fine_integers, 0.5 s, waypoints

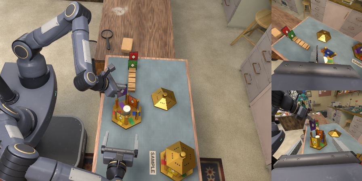R 553 -227 215, 8 96 -27, 100 -8 0, 110. L 544 18 213, 64 36 -68, 49 -87 0, 3. Base. Camera 567 -553 1100, 4 53 -85, 100 2 6
55294,-22703,21513,-14770,-13626,-11193,10962,54449,1757,21253,-26155,-6904,-11446,283,0,0,0

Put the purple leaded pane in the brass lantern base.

55302,-22706,21509,-14771,-13625,-11191,10962,54398,1799,17479,-26154,-6892,-11442,0,7,2,2
